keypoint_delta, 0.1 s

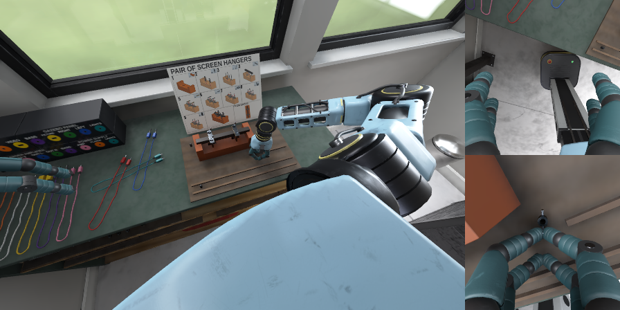R 117 601 371, 0 100 0, 99 0 -12, 0, tips 18 -5 131, 19 7 131, -19 5 130, -19 -5 130. L -343 250 62, 0 100 0, 81 0 59, 112, tips 19 66 131, 19 -66 131, -19 -66 131, -19 66 131. Base. Head -36 58. Camera 629, 0 85 52, 100 0 0

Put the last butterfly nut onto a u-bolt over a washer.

R501490500495499501504499499t500512494i500480490m500483491r500516491 L500500500 B500500500
